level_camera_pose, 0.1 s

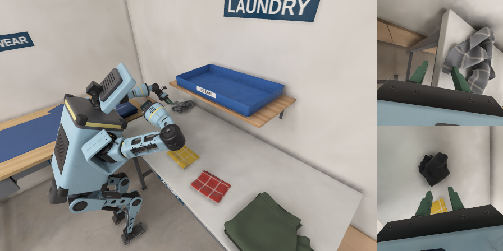R -195 710 983, 32 88 36, 71 -47 53, 39. L -223 859 1534, 61 79 -7, 53 -48 -70, 58. Base. Camera 860, -3 59 80, 100 6 0
R451678496532588536571453553039 L444715634561579493553452430058 B500500500

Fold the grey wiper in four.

L443716635561579493553453430057
